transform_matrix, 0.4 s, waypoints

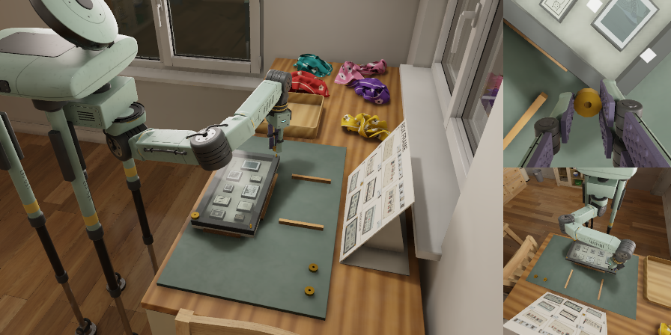R 669 220 123, -1 -1 -100, -65 76 0, 23. Base. Camera 909 -988 922, -22 78 -59, 97 26 -2
matrix: -0.759 -0.651 -0.006 0.669 -0.651 0.759 -0.007 0.220 0.009 -0.002 -1.000 0.123; gripper: 0.023
base: 0.000 0.000 0.000

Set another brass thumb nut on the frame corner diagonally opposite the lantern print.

matrix: -0.479 -0.878 -0.004 0.662 -0.878 0.479 0.001 0.260 0.001 0.004 -1.000 0.116; gripper: 0.014
